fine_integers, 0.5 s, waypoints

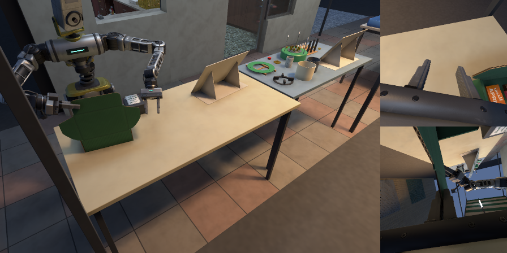R 562 -91 289, 11 93 -36, -99 12 0, 2. L 615 245 177, 68 -29 -68, -41 -91 -2, 50. Base. Camera 1600 -56 881, -69 37 -62, 48 88 -1
56187,-9113,28941,-13675,15423,9361,249,61481,24502,17704,26779,-5925,11840,5043,0,0,0

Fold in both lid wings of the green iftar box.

51231,-8480,27624,-15378,10684,3385,419,61455,24499,17722,26778,-5924,11843,5043,3,5,1
